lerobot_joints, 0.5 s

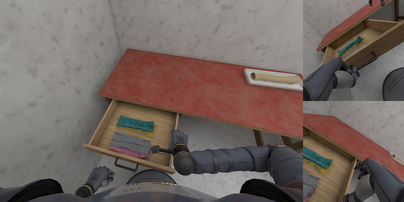R joints 30 39 -94 131 -17 -96 108, 325 -99 875, 15 11 -98, 96 -26 11, 55, tips 15 -1 125, 15 94 126, 6 44 74, -10 40 66, -22 39 59. L joints -4 66 -86 120 -55 -49 112, 171 214 769, 5 -13 -99, -97 25 -8, 0, tips 35 -65 102, 21 -42 64, 5 -40 64, -10 -38 59, -22 -38 55. Torso joints 803. Base. Head 0 54. Camera 123 1 1505, 58 0 -81, 0 -100 0
{"right_j1.pos": 30.0, "right_j2.pos": 39.4, "right_j3.pos": -94.2, "right_j4.pos": 130.9, "right_j5.pos": -16.6, "right_j6.pos": -96.0, "right_j7.pos": 108.4, "right_grip.pos": 57, "right_thumb_x.pos": 14.7, "right_thumb_y.pos": -0.9, "right_thumb_z.pos": 124.6, "right_index_x.pos": 14.7, "right_index_y.pos": 93.9, "right_index_z.pos": 125.6, "right_middle_x.pos": 6.4, "right_middle_y.pos": 44.0, "right_middle_z.pos": 74.3, "right_ring_x.pos": -9.9, "right_ring_y.pos": 40.1, "right_ring_z.pos": 65.9, "right_little_x.pos": -21.6, "right_little_y.pos": 38.9, "right_little_z.pos": 59.3, "left_j1.pos": -3.8, "left_j2.pos": 65.9, "left_j3.pos": -86.5, "left_j4.pos": 119.7, "left_j5.pos": -55.0, "left_j6.pos": -49.2, "left_j7.pos": 112.1, "left_grip.pos": 0, "left_thumb_x.pos": 34.7, "left_thumb_y.pos": -64.9, "left_thumb_z.pos": 102.1, "left_index_x.pos": 20.7, "left_index_y.pos": -41.5, "left_index_z.pos": 64.0, "left_middle_x.pos": 5.4, "left_middle_y.pos": -39.9, "left_middle_z.pos": 64.2, "left_ring_x.pos": -10.1, "left_ring_y.pos": -37.9, "left_ring_z.pos": 58.5, "left_little_x.pos": -21.9, "left_little_y.pos": -37.8, "left_little_z.pos": 54.8, "t1.pos": 802.9, "forward.pos": 0.0, "left.pos": 0.0, "turn_left.pos": 0.0, "pan.pos": 0.0, "tilt.pos": 54.3}

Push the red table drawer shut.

{"right_j1.pos": 30.5, "right_j2.pos": 51.1, "right_j3.pos": -94.1, "right_j4.pos": 135.9, "right_j5.pos": -17.9, "right_j6.pos": -93.0, "right_j7.pos": 106.6, "right_grip.pos": 57, "right_thumb_x.pos": 14.8, "right_thumb_y.pos": -1.2, "right_thumb_z.pos": 124.5, "right_index_x.pos": 14.8, "right_index_y.pos": 94.1, "right_index_z.pos": 125.6, "right_middle_x.pos": 6.3, "right_middle_y.pos": 43.6, "right_middle_z.pos": 73.6, "right_ring_x.pos": -9.9, "right_ring_y.pos": 40.1, "right_ring_z.pos": 65.7, "right_little_x.pos": -21.2, "right_little_y.pos": 38.8, "right_little_z.pos": 58.5, "left_j1.pos": -5.1, "left_j2.pos": 51.6, "left_j3.pos": -85.7, "left_j4.pos": 101.7, "left_j5.pos": -59.2, "left_j6.pos": -48.8, "left_j7.pos": 114.4, "left_grip.pos": 0, "left_thumb_x.pos": 34.3, "left_thumb_y.pos": -65.3, "left_thumb_z.pos": 102.0, "left_index_x.pos": 20.8, "left_index_y.pos": -41.5, "left_index_z.pos": 63.9, "left_middle_x.pos": 5.4, "left_middle_y.pos": -40.0, "left_middle_z.pos": 64.1, "left_ring_x.pos": -10.3, "left_ring_y.pos": -38.1, "left_ring_z.pos": 58.4, "left_little_x.pos": -21.6, "left_little_y.pos": -37.9, "left_little_z.pos": 54.8, "t1.pos": 803.5, "forward.pos": 0.1, "left.pos": 0.0, "turn_left.pos": 0.0, "pan.pos": -0.1, "tilt.pos": 54.3}
